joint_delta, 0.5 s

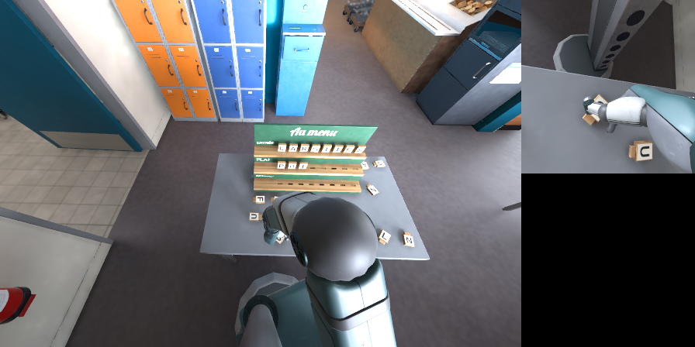R joints -89 42 121 17 -123, 105 401 38, 51 32 -80, -68 -43 -60, 0, tips 67 51 107, 20 42 64, 5 41 112. Torso joints 710. Base. Head 70 58. Camera -37 238 828, 18 50 -84, 94 -34 0

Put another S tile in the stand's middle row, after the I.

R496540493469503500t500500500i500500500m500500501 B500500500 E500500
